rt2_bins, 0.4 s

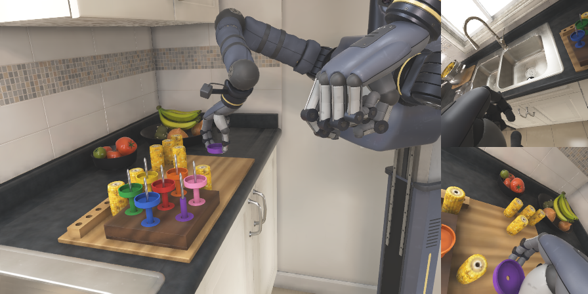R 470 -104 148, 0 0 -100, 40 -92 0, 49, tips 15 13 125, 24 78 125, 6 78 126, -10 43 56, -22 42 51. L 440 441 307, 0 0 -100, -99 17 0, 6, tips 17 -32 106, 18 -63 108, 7 -43 74, -10 -40 66, -22 -39 60. Base. Camera 684 791 437, -23 -92 -31, -96 26 -6

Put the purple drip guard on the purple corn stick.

0 169 185 152 127 128 182 162 128 128 128 128 128 128 128 128 128 128 128 128 128 128 128 128 128 128 128 128 128 238 128 128 128 128 128 128 128 128 128 128 128 128 128 128 128 128 128 128
